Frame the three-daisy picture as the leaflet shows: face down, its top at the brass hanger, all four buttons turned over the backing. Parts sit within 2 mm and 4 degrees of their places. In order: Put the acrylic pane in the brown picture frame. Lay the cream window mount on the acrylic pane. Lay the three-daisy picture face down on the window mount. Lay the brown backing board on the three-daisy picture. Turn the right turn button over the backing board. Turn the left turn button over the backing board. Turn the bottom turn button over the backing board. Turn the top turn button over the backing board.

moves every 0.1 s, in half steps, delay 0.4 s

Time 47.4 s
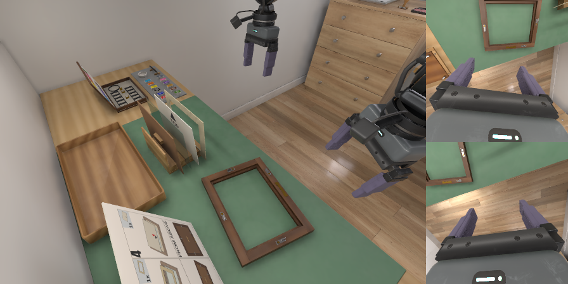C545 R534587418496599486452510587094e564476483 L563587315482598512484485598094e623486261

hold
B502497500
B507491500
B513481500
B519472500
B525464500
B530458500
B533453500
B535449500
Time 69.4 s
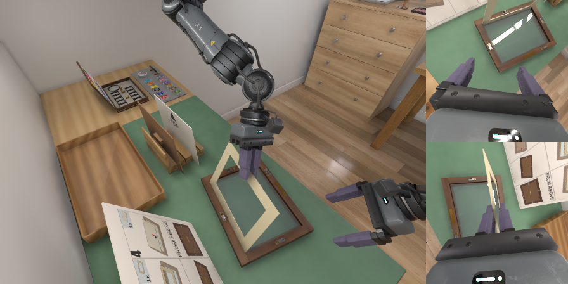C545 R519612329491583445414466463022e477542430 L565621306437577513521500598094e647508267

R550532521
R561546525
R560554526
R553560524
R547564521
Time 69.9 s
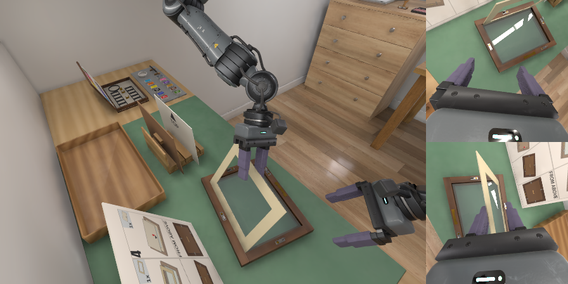C545 R523614331490583445413466464040e478543430 L565621305437577513521500598094e647508267

R538564517
R528560512
R518546508
R510534505
R507526502
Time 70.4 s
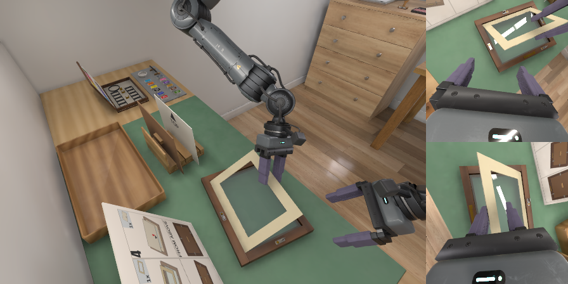C545 R538630337490583445413466464040e483548426 L565621306437577513521500598094e647508267

R506524503
R507518504
R508514503
R511508503
R511502506
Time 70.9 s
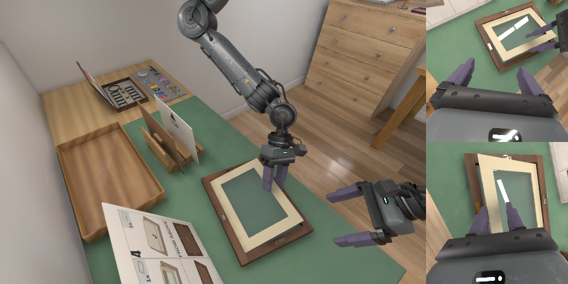C545 R542641339490583445413466464040e488551422 L565621306437577513521500598094e647508267

hold
R501500501
hold
hold
R494464503500498500500e484492515
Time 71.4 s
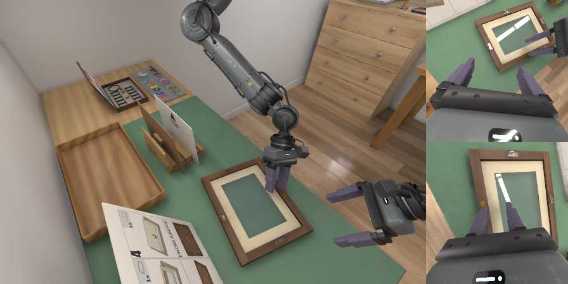C545 R544644340491583445413466464040e490552421 L566621306437577513521500598094e647508267

R487428507501498499478e466482531
R470418517502498496500
R457418527503496494500
R448418532504494493500
R448420532504496493500
R447422534504496493500
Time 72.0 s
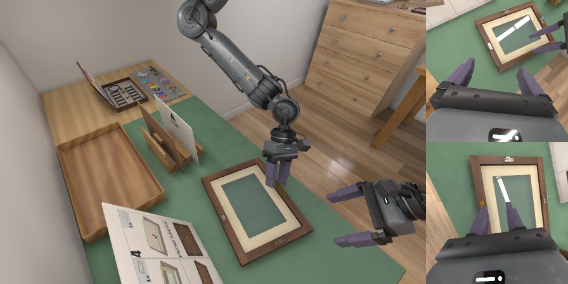C545 R542634341492583445413467463040e484549427 L565621306437577513521500598094e647508267

R444424536504494493500
R435434539504494493500
R429444544505494490500
R425458549506492489500
R419472551507492487500
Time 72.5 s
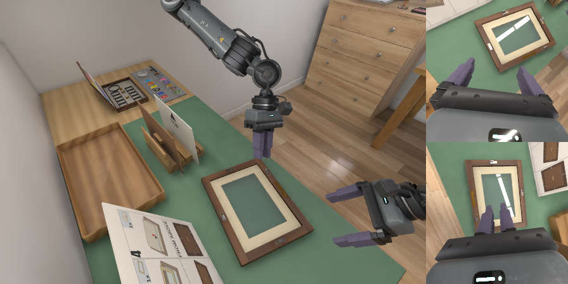C545 R530613349499585448413473458018e474540442 L566621305437577513521500598094e647508267

R416486554507492487500
R415496555506492489500
R416500554506492489500
R416504554506492489500
R413502554506492489500
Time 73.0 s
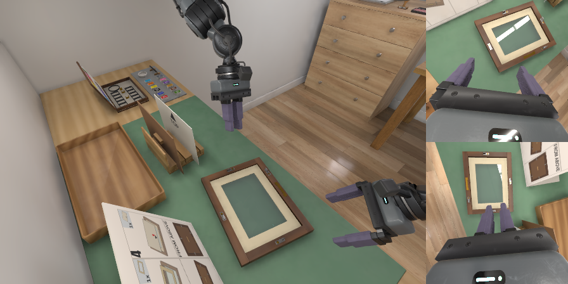C545 R510599362510587452414483451018e466523460 L565621306437577513521500598094e647508267

R415502555506492489500
R416502554507492490500
R418502553507492490500
R425502546505492490500
R439502538503494492500e493486493
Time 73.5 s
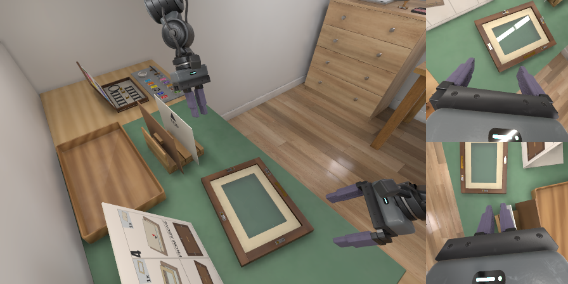C545 R486599377523588458417495444018e467512476 L566621306437577513521500598094e647508267

R467502523
hold
R500502500503500500500
hold
hold
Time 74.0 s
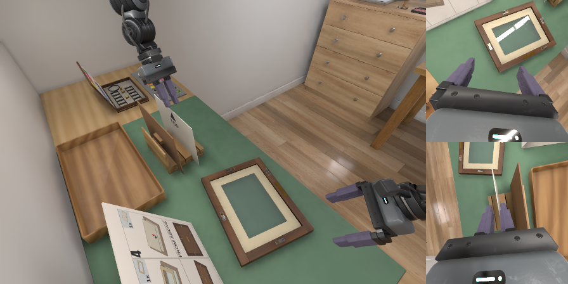C545 R464599391534587464421506438018e467507478 L565621306437577513520500598094e647508267

R501520501
R504538502
R507542502
R503538503
R500524503
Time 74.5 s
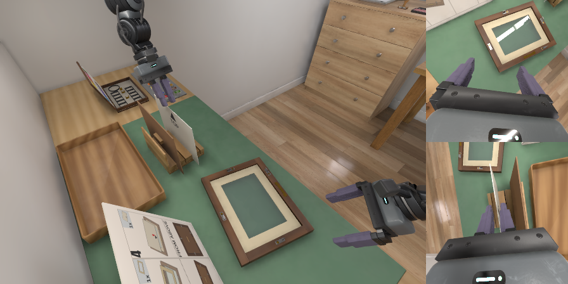C545 R464600391534587465422506438018e466507477 L565621305437577513521500598094e647508267

R500512500
hold
hold
R500500500500500500482
hold
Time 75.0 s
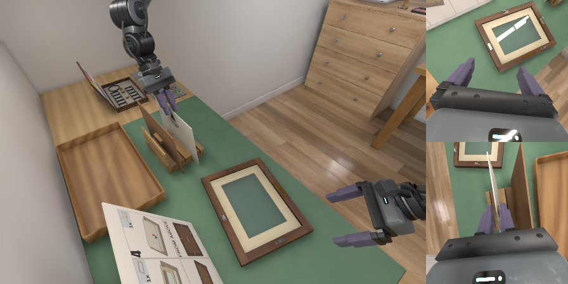C545 R464609392534587465422506438018e467511475 L566621306437577513521500598094e647508267

hold
hold
hold
hold
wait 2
R499464499
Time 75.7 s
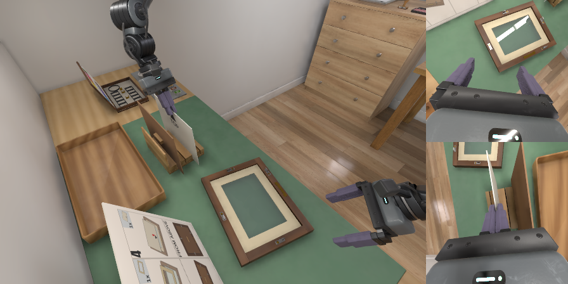C545 R465610392534587465422506438002e467511475 L565621306437577513521500598094e647508267

R500432492
R518438469
R543464441
R560486427499500501500
R565498426496500504500
R569504430496500507500
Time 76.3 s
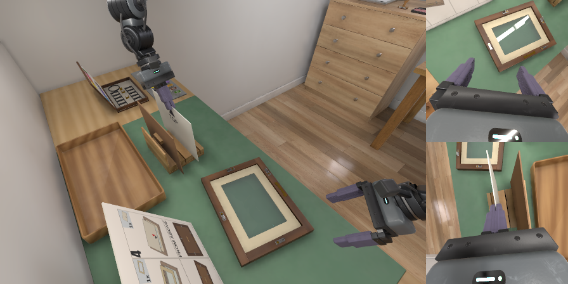C545 R465602391534587465422506438001e466508477 L566621306437577513521500598094e647508267

R571508433493502510500e494522462
R573510434490502512500
R573510437488502514500
R576510437488502514500
R576510437488502514500
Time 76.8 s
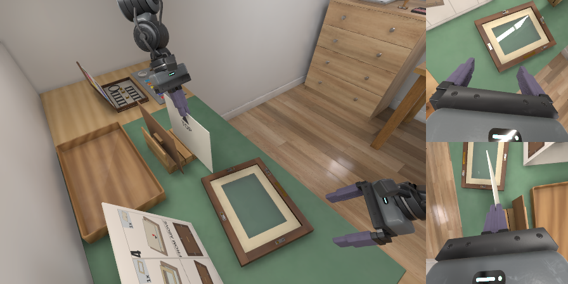C545 R480598373531588464421503438001e464512467 L565621306437577513521500598094e647508267

R576512437488502514500
R576510437490502515500
R576510437490500515500
R573510437488500514500
R561508448490502512500
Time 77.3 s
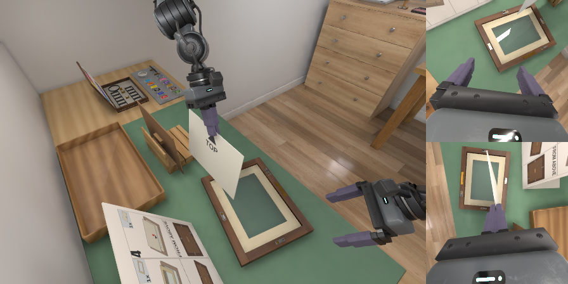C545 R501601355519587454421486440001e464521455 L565621306437577513521500598094e647508267

R549506462493502510500
R528504477494500505500
R513502491497500503500
hold
hold
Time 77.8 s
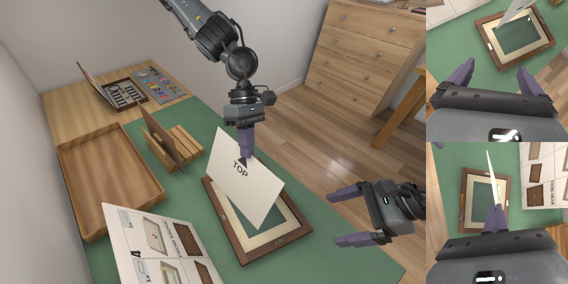C545 R521604338507584446423470443001e470533437 L566621305438577513520500598094e647508267

hold
hold
hold
R499516499
R497530500
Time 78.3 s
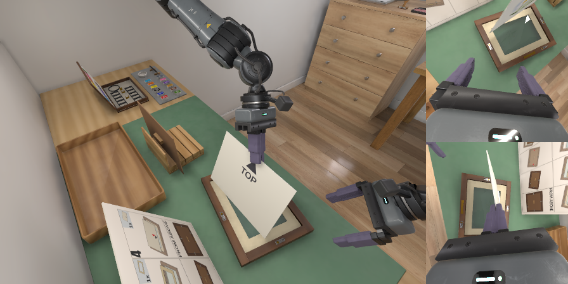C545 R525604335504582443424466445001e472536434 L565621306437577513521500598094e647508267

R499528499500502500500
R496518496500506500500
R490510490500512500500
R486504485500516500500
R484500483500518500500
R484500483499518501500
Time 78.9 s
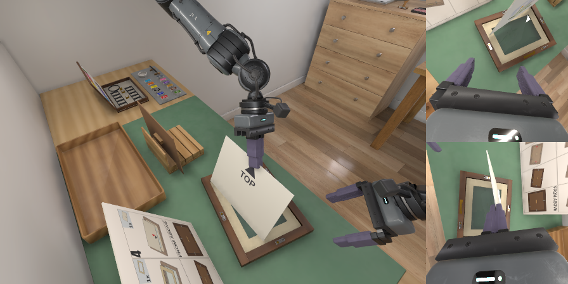C545 R524609335504582444424466445001e473537434 L566621306437577513521500598094e647508267

R483500485499518501500
R486500488500516500539
R492500494
R497500497500502500500
hold
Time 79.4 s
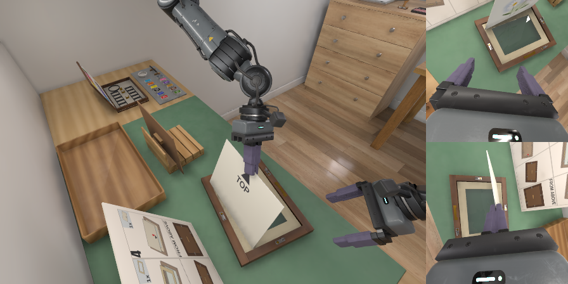C545 R521611331496582443417466457001e475540432 L565621305437577513520500598094e647508267

hold
hold
hold
hold
R504502502
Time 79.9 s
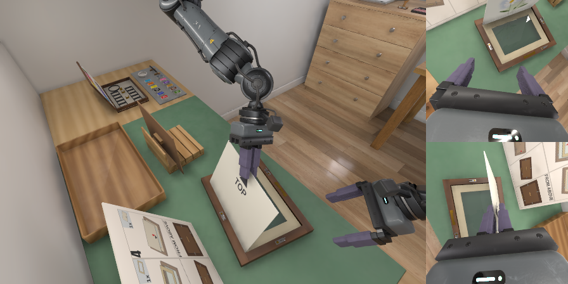C545 R519611329492582444414466463019e476541430 L565621306437577513521500598094e647508267

R527516511
R550534521
R561546527
R560554526
R554560523
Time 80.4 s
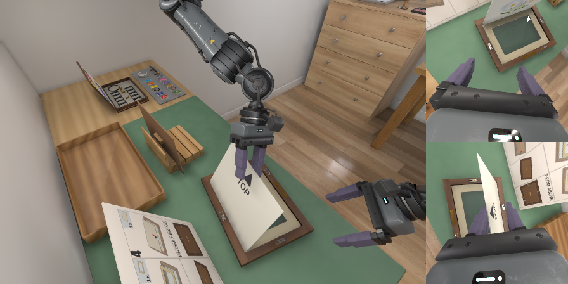C545 R521612330492582444414466463040e477542430 L565621305437577513521500598094e647508267

R547566521
R538566517
R528562512
R517548509
R511534506
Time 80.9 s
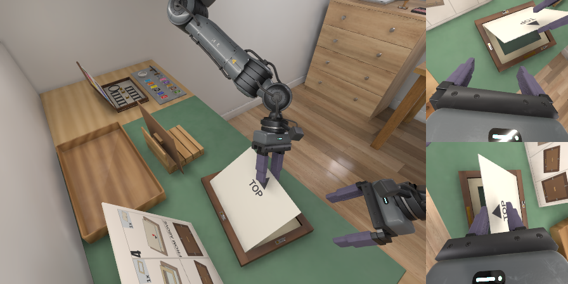C545 R536626336492582444414466463040e481546428 L565621305437577513521500598094e647508267

R506528503
R504524502
R506520503
R508514503
R511506503
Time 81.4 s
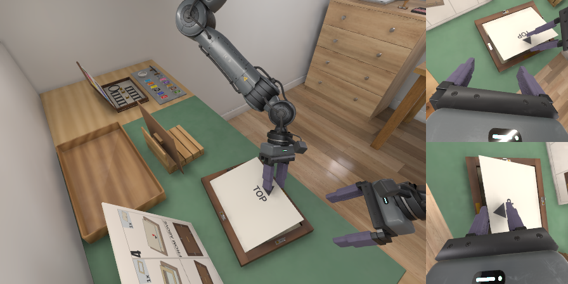C545 R542640339492582444414466463040e487550423 L565621306437577513521500598094e647508267

R511502506
hold
hold
hold
R496466501
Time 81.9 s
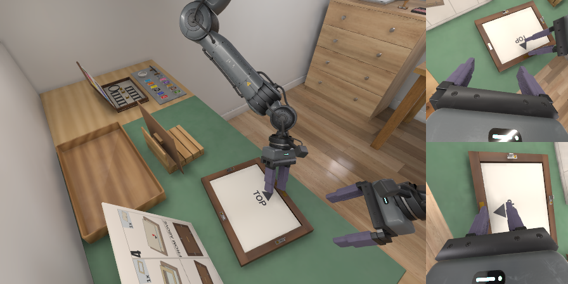C545 R544644339492582444414466463040e489552422 L566621305437577513521500598094e647508267

R489432505501500499478
R468422513502498496500
R453424520503496494500
R444424525503496494500
R444424525503496494500
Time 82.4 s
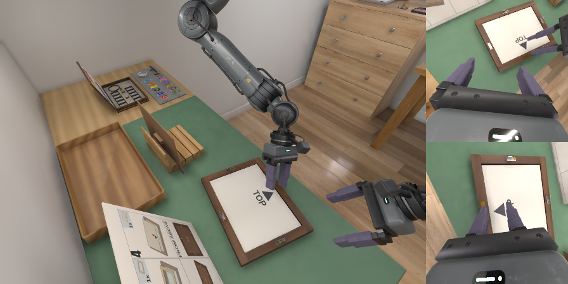C545 R544638340492582444414466463040e488551422 L566621305438577513521500598094e647508267

R443426524503494494500
R441428525504494493500
R435434528505496490500
R430442530505494490500
R425456534506494492500
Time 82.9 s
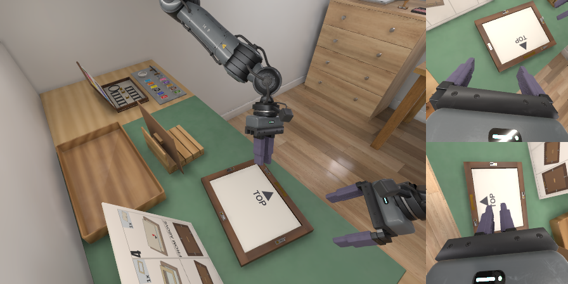C545 R529615347499584446414472458018e473538439 L566621306437577513521500598094e647508267

R420466537505494490500
R415480538505492490500
R412490538505492490500
R411496537506494489500
R411502540506494489500
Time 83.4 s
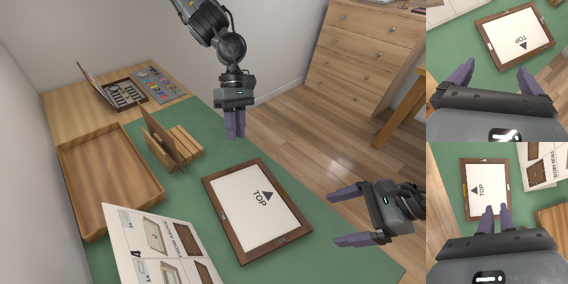C545 R511601355508586449414480453018e466525451 L565621305437577513521500598094e647508267

R411502540505492490500
R414502540505492490500
R412502538505494490500
R411502540505494490500
R412502541505492490500
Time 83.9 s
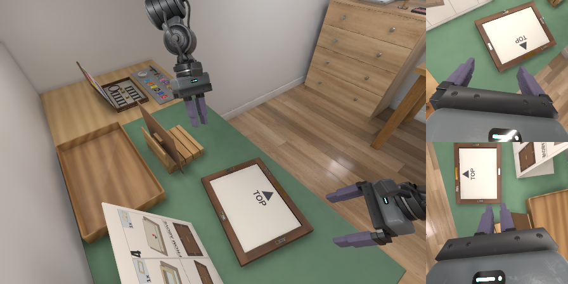C545 R487599366520587454416491447018e464513466 L565621305437577513521500598094e647508267

R415502538507492490500
R424502533506494492500
R440502526504496493500
R467502517
R490500504500498500500
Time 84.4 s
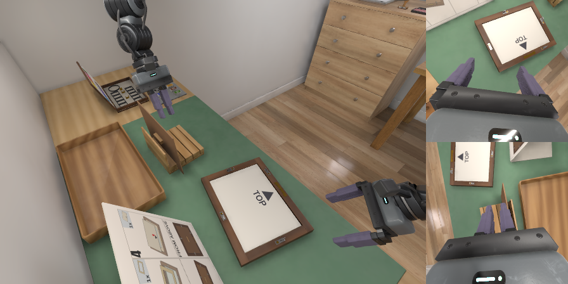C545 R462599377531586459419501441018e464508470 L565621306437577513521500598094e647508267

hold
hold
R500520500
R501540501
R504544502
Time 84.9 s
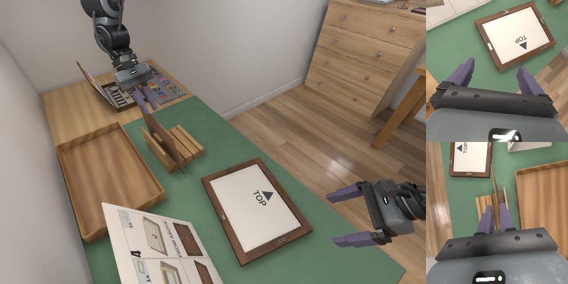C545 R452600382536585462422506438018e462507465 L566621306437577513521500598094e647508267

R503538500
R501524501
R501512501
hold
hold
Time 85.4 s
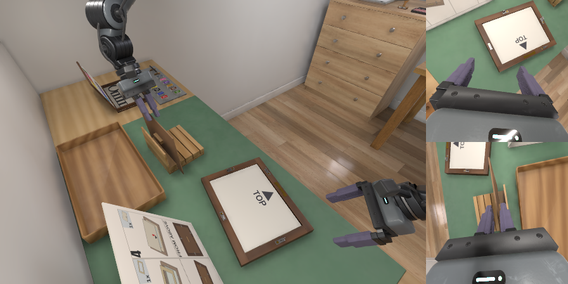C545 R452607382536585463422506438018e462510463 L566621306437577513521500598094e647508267

R500500500500500500482
hold
hold
hold
hold
hold
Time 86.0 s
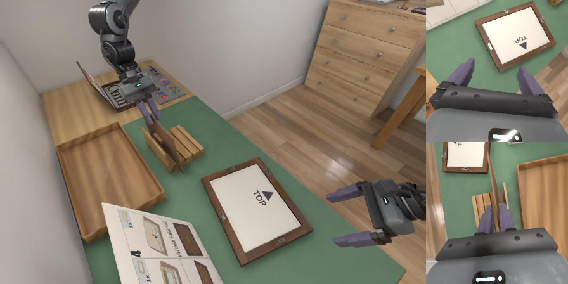C545 R452610382536586463421506438018e462511462 L565621306437577513521500598094e647508267

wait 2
R499462496
R502428490
R519438465
R547466436e492492477
R569488424499500501500
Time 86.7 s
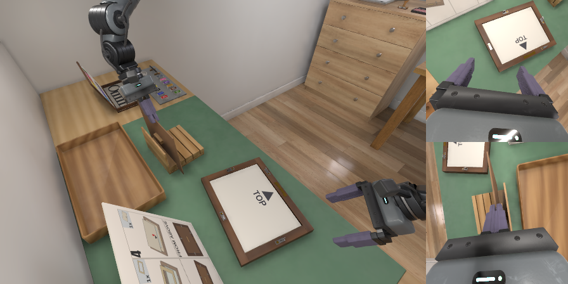C545 R452610382536586463421506438002e462511462 L565621306437577513521500598094e647508267

R574498427496502504500
R581506437494502508500
R587508446491502511500
R591508450488500514500
R591510453488500514500
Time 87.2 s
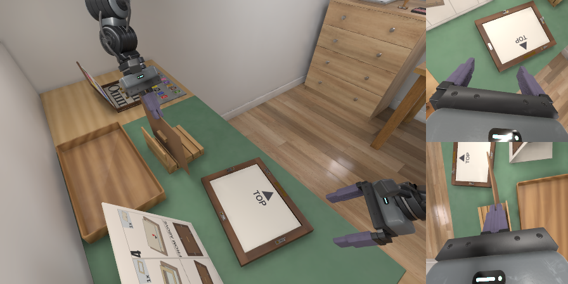C545 R461598370535586462421505438002e461508460 L566621305437577513520500598094e647508267

R591510453490502512500
R591510453490502512500
R592510455488502514500
R592510455488502514500e511538454
R592510455488502514500e514540445
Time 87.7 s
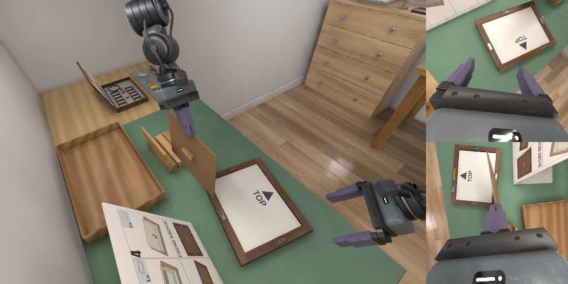C545 R485600355525586455421491439002e462515456 L565621306438577513521500598094e647508267

R589508455490500512500
R579508461491500511500
R562506469493502510500
R536504483494500505500
R513502493
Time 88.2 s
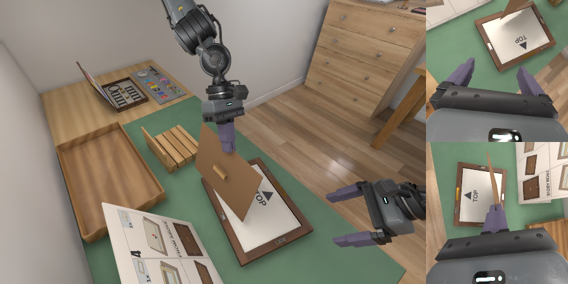C545 R511603342512583446422474443002e465526444 L565621306437577513521500598094e647508267

R501500499500500500500
hold
hold
hold
hold
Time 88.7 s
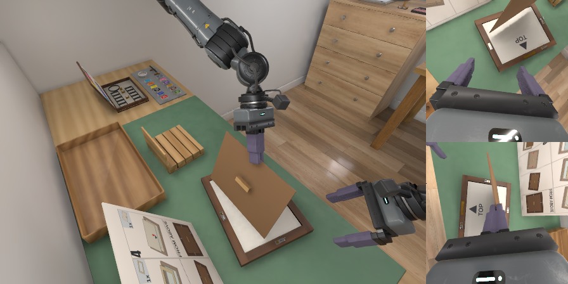C545 R525605335506580441424466445002e470533435 L566621306437577513521500598094e647508267

hold
R500518500
R499532499
R495526494499506501500
R489512488499514501500
R485506484500520500500
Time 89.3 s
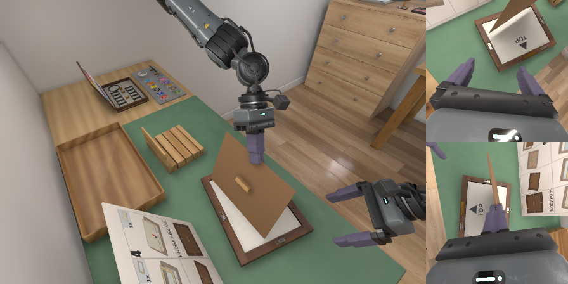C545 R525606335506581441424466445002e470534434 L565621305437577513521500598094e647508267

R482502481500522500500
R481500480500520500500
R484500483500518500538
R490500490500512500500
hold
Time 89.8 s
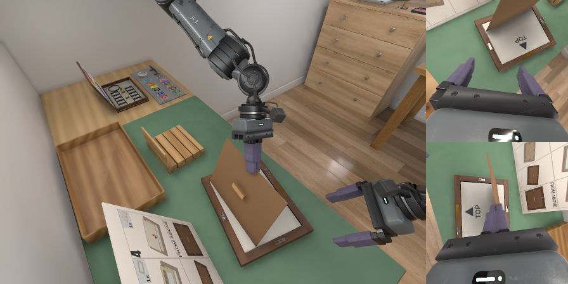C545 R522610332500581441418466454002e472537433 L566621306437577513520500598094e647508267

hold
hold
hold
hold
hold
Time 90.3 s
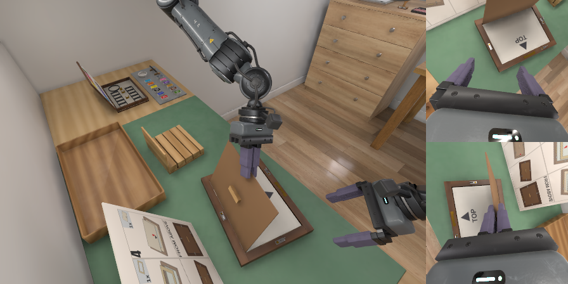C545 R519610329493581441413466463016e474539431 L565621306437577513521500598094e647508267

R504502502
R527516511
R550532521
R561546527
R560554526
R553562521
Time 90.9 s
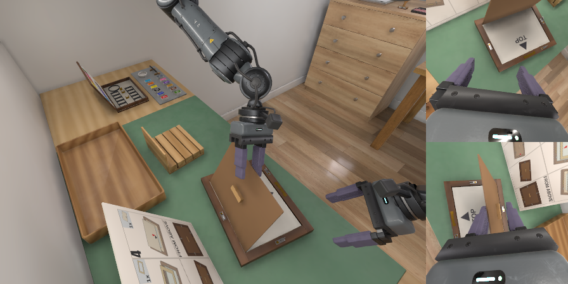C545 R519611329493581441413466463040e474539431 L565621306437577513521500598094e647508267

R549566520
R538566517
R528562512
R517550509
R510536505
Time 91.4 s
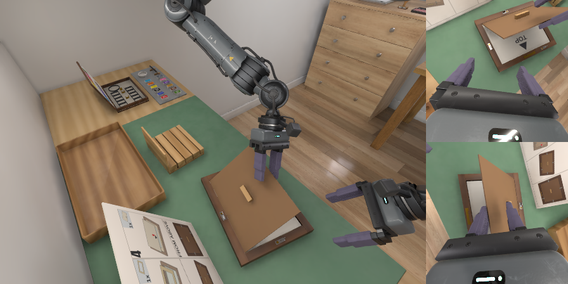C545 R534624335493581441413466463040e480545428 L565621306437577513521500598094e647508267

R506528503
R504524502
R506520503
R507514504
R510506505
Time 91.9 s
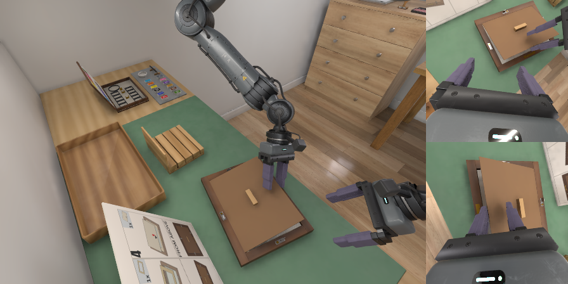C545 R541639338493581441413466463040e486550423 L566621306438577513521500598094e647508267

R510502505
hold
R503500500
hold
hold
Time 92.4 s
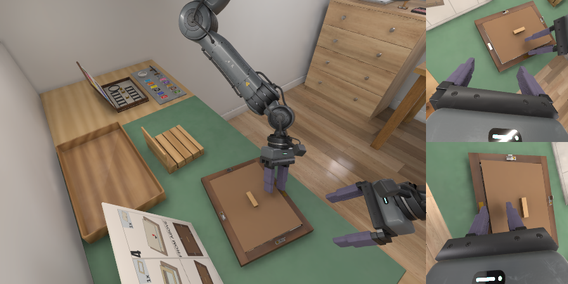C545 R543644339493581441413466463040e489552422 L566621306437577513521500598094e647508267

R496484504500500500460 L492508500499512499460
R488472508501500499500 L482518501497524497460
R470478515503500494500 L473522501497530497460
R455492525506500489500e469484549 L476524501496532496500
R452502531507500487500 L476524501496532496460
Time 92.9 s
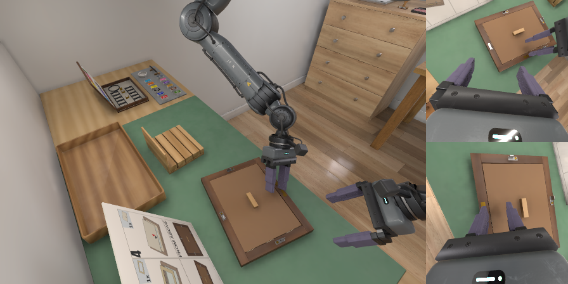C545 R544644339493581441413466463040e489552422 L565621305437577513521500598094e647508267

R450504531507500487500 L476524501496532496460
R450502528505500487500 L476524498495532494460
R448502530505500487500 L475524499496534493460
R450504531507500487500 L476524501497534494469
R451504530507500487500 L476524498496532496500
